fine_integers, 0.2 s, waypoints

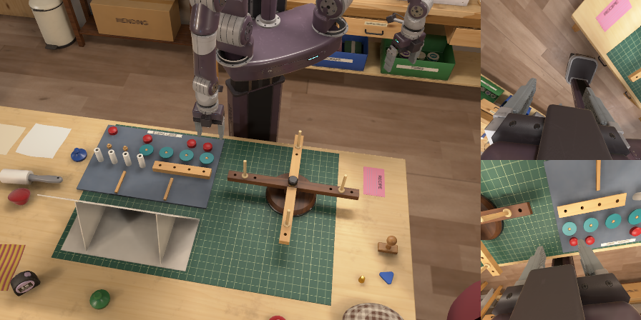R 203 -343 189, 1 1 -100, -57 -82 -1, 65. L 284 345 314, 0 0 -100, 0 -100 0, 94. Base. Camera 1167 -665 1311, -57 25 -78, 42 91 -1
20288,-34343,18864,-29888,9392,-53,6512,28435,34460,31371,31412,-1,-13,9400,0,0,0

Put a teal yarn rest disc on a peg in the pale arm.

17637,-35330,16864,-29850,9457,103,6812,28543,34491,31297,31417,-2,-17,9400,49,37,4
